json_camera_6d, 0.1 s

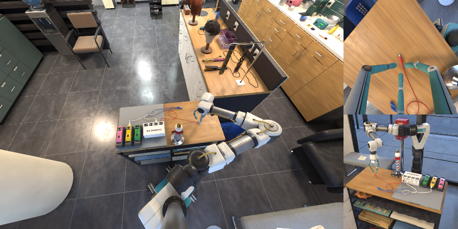R 236 45 1078, 1 50 87, -91 35 -20, 28, tips 0 -20 200, 18 10 200, -18 10 199. Base. Head -42 60. Camera 1027, 0 -50 -87
{"arm": {"position": [0.236, 0.045, 1.078], "rotation": [0.404, 0.793, -0.456, -0.915, 0.354, -0.196], "gripper": 0.028, "thumb": [0.000, -0.020, 0.200], "index": [0.018, 0.010, 0.200], "middle": [-0.018, 0.010, 0.199]}, "base": [0.000, 0.000, 0.000], "head": [-0.734, 1.048]}

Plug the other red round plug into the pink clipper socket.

{"arm": {"position": [0.237, 0.055, 1.095], "rotation": [0.400, 0.794, -0.457, -0.916, 0.349, -0.195], "gripper": 0.027, "thumb": [0.000, -0.020, 0.200], "index": [0.017, 0.010, 0.200], "middle": [-0.018, 0.010, 0.199]}, "base": [0.000, 0.000, 0.000], "head": [-0.733, 1.048]}
